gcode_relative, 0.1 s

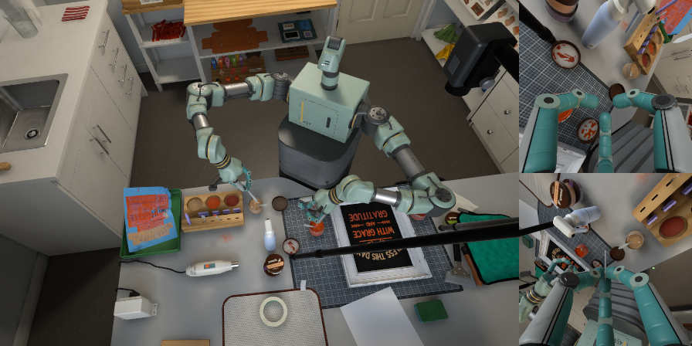R 513 -95 272, -10 42 -90, -68 -69 -24, 0, tips 0 -8 146, 6 4 146, -8 4 146. L 435 122 155, 29 -57 -77, 27 -72 64, 23, tips 0 20 132, 17 -9 132, -16 -9 132. Base. Camera 945 308 1280, -43 -33 -84, -52 85 -7

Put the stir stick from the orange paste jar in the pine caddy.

T1 G91 G1 X15.9 Y-15.9 Z-5.7 A-3.6 B0.6 C-5.2 S0.0
T2 G91 G1 X0.3 Y11.7 Z-19.9 A4.0 B-2.5 C-2.9 S23.9
